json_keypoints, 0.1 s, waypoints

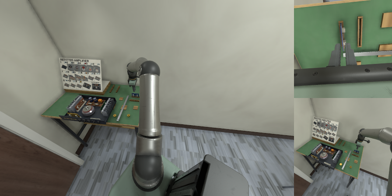R 505 -412 98, -1 0 -100, -50 87 1, 10. Camera -18 84 688, 43 -57 -70, -80 -60 0
{"arm": {"points": [505.9, -412.7, 218.0, 512.6, -425.3, 97.9, 497.8, -399.5, 98.1]}}

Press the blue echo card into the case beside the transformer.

{"arm": {"points": [504.1, -416.4, 200.3, 510.5, -429.5, 80.2, 495.8, -403.5, 80.3]}}
